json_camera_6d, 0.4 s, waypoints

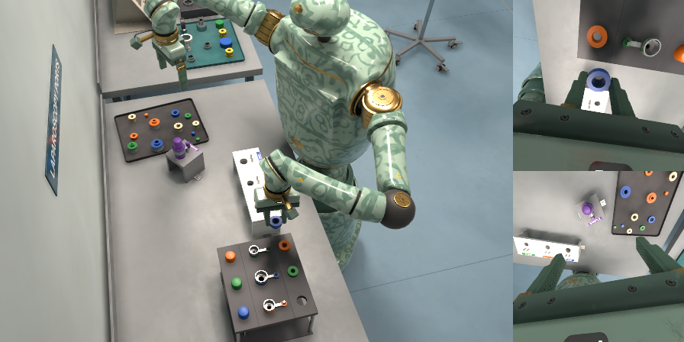R -243 -280 1372, 0 65 76, -59 -61 52, 110. L 52 131 1274, 1 66 75, -98 14 -11, 35. Base. Camera 1254, 0 -65 -76
{"right": {"position": [-0.243, -0.280, 1.372], "rotation": [-0.805, 0.455, -0.382, -0.594, -0.614, 0.520], "gripper": 0.110}, "left": {"position": [0.052, 0.131, 1.274], "rotation": [0.176, 0.738, -0.651, -0.984, 0.136, -0.111], "gripper": 0.035}, "base": [0.000, 0.000, 0.000]}

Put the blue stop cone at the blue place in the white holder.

{"right": {"position": [-0.243, -0.280, 1.372], "rotation": [-0.805, 0.454, -0.383, -0.594, -0.613, 0.521], "gripper": 0.110}, "left": {"position": [0.020, 0.059, 1.358], "rotation": [-0.265, 0.730, -0.630, -0.964, -0.199, 0.175], "gripper": 0.032}, "base": [0.000, 0.000, 0.000]}
